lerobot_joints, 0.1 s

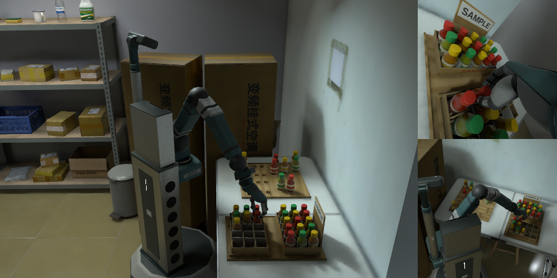R joints 91 26 111 5 0, 62 -570 99, 0 -2 -100, -3 -100 2, 27, tips 15 26 124, 21 68 125, 4 68 125. Torso joints 468. Base. Camera -965 -1462 1063, 59 70 -41, 76 -65 -2
{"j1.pos": 91.4, "j2.pos": 26.2, "j3.pos": 110.8, "j4.pos": 5.0, "j5.pos": 0.2, "grip.pos": 29, "thumb_x.pos": 14.7, "thumb_y.pos": 25.5, "thumb_z.pos": 123.9, "index_x.pos": 20.9, "index_y.pos": 67.9, "index_z.pos": 125.2, "middle_x.pos": 3.8, "middle_y.pos": 67.9, "middle_z.pos": 125.0, "t1.pos": 467.8, "forward.pos": 0.0, "left.pos": 0.0, "turn_left.pos": 0.0}

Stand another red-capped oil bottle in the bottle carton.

{"j1.pos": 91.4, "j2.pos": 26.2, "j3.pos": 110.8, "j4.pos": 5.0, "j5.pos": 0.2, "grip.pos": 39, "thumb_x.pos": 14.8, "thumb_y.pos": 21.0, "thumb_z.pos": 124.0, "index_x.pos": 20.9, "index_y.pos": 73.3, "index_z.pos": 125.3, "middle_x.pos": 3.8, "middle_y.pos": 73.2, "middle_z.pos": 125.1, "t1.pos": 467.8, "forward.pos": -0.3, "left.pos": 0.0, "turn_left.pos": 0.0}
